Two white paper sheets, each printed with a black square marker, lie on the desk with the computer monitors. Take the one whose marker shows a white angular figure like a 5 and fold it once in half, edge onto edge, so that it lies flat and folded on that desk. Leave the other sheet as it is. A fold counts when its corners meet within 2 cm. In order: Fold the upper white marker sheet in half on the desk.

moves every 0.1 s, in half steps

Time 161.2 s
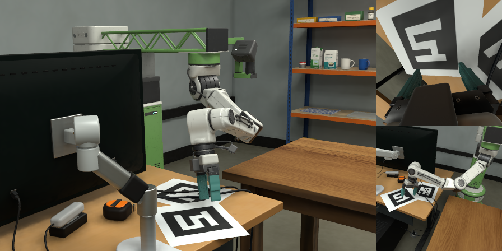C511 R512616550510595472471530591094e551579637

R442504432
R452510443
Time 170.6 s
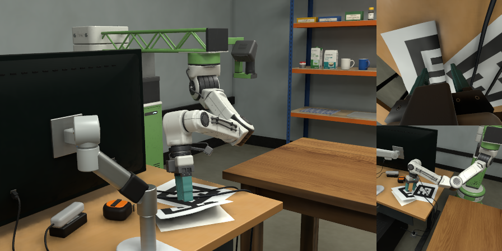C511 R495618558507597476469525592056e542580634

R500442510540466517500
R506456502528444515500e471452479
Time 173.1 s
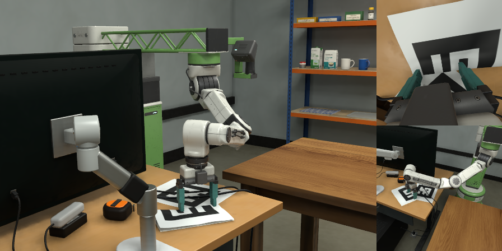C511 R504626561500600501406500466094e540581634

R500506500
R500504500
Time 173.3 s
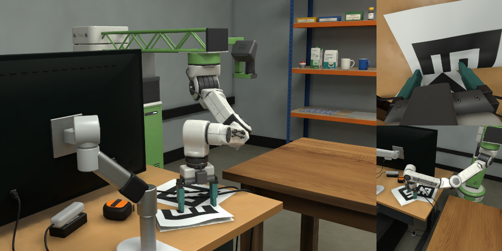C511 R504626561500600500406500466094e540581634

R500492500
R496478500
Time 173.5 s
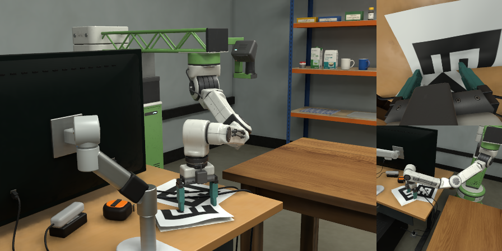C511 R504625561500600501406500466094e540581634

R474468491
R450470483
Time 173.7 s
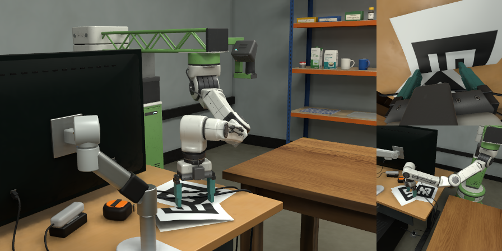C511 R501621559500600500406500466094e538579633

R429482474
R423494470
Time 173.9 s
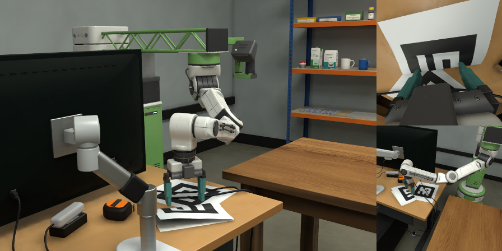C511 R493620556500600501406500466094e532575630

R433510476
R454520485
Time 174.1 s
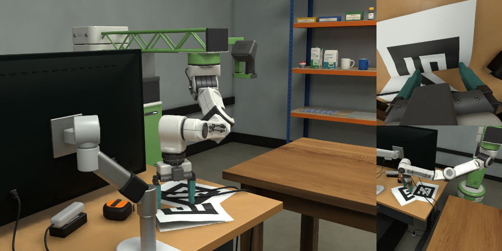C511 R486621554500600501406500466094e524572628

R478524491
R492522498
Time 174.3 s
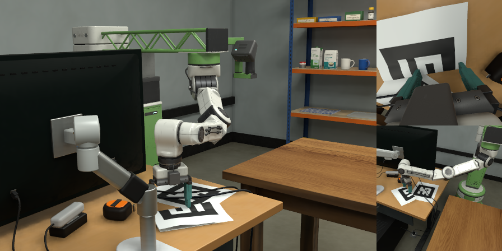C511 R485624554500600501406500466094e521572628

R500520500
R500514500
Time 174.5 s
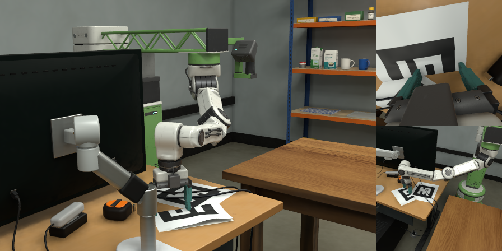C511 R484626554500600500406500466094e520573628

hold
hold
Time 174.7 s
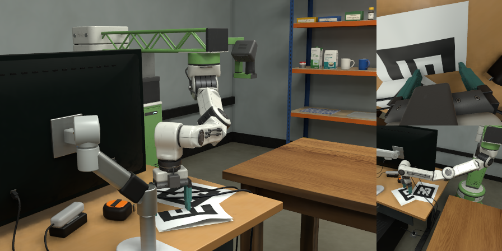C511 R484626554500600500406500466094e520573628

hold
hold
R500494500
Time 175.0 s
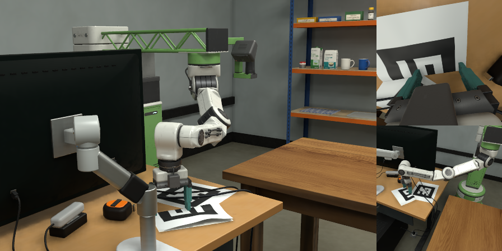C511 R484626554500600500406500466094e520573628

R500476500
R500450500
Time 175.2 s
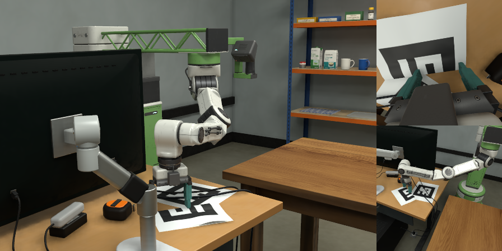C511 R484622554500600500406500466094e520572628

R504430500
R516418500e518456495
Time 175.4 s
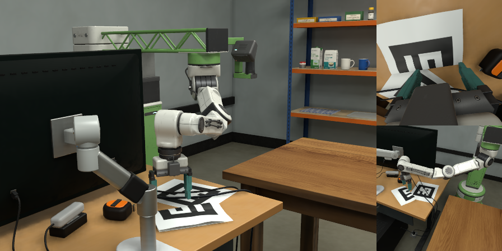C511 R485614554500600500406500466094e521569627

R530414501
R540414499
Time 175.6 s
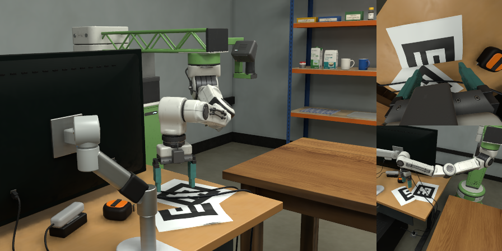C511 R489605553500600500406500466094e524564626

R540420499
R532444501
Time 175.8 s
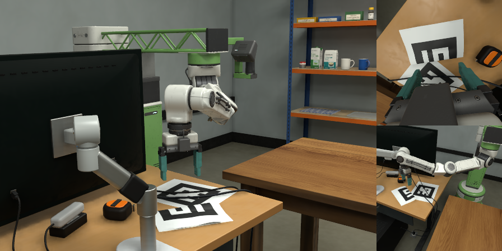C511 R493597553500600500406500466094e526559626

R516470500
R506490500
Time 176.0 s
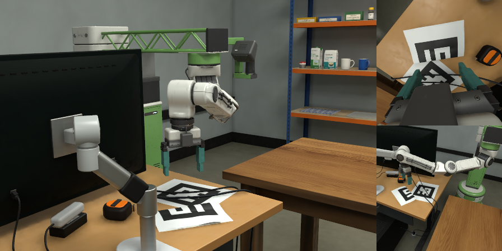C511 R494595553500600500406500466094e527557626

hold
hold
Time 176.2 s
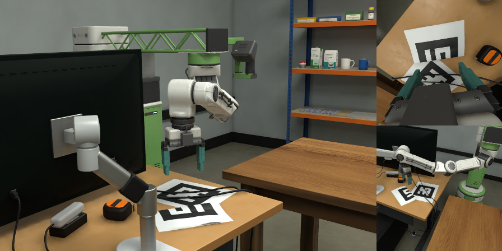C511 R494595553500600500406500466094e527557626

hold
hold
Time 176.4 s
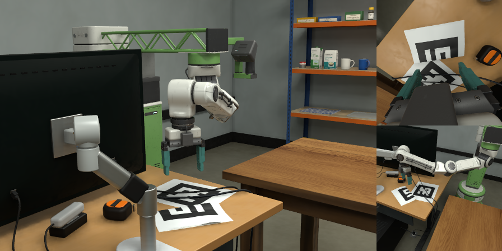C511 R494595553500600500406500466094e527557626

hold
hold
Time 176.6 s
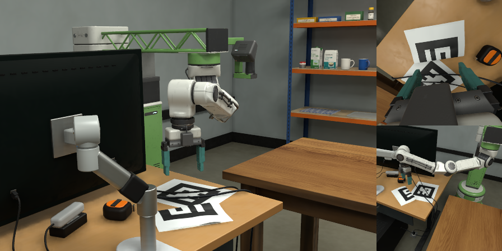C511 R494595553500600500406500466094e527557626

hold
